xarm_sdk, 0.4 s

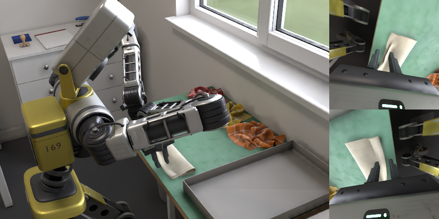R 275 -81 32, 16 0 -99, -99 1 -16, 26. L 277 51 38, 18 0 -98, 98 6 18, 27. Base. Camera -151 -1078 875, 35 79 -50, 90 -44 -5
right.set_servo_cartesian([274.7, -81.2, 32.0, -170.9, -0.1, -90.5])
right.set_gripper_position(201)
left.set_servo_cartesian([276.7, 51.2, 38.0, 169.7, 0.5, 93.6])
left.set_gripper_position(206)
base.move(0.0, 0.0, 0.0)

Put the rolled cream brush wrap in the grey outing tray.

right.set_servo_cartesian([280.2, -79.8, 53.7, -176.6, 0.2, -90.5])
right.set_gripper_position(287)
left.set_servo_cartesian([290.6, 70.8, 77.8, 171.9, 1.3, 105.5])
left.set_gripper_position(229)
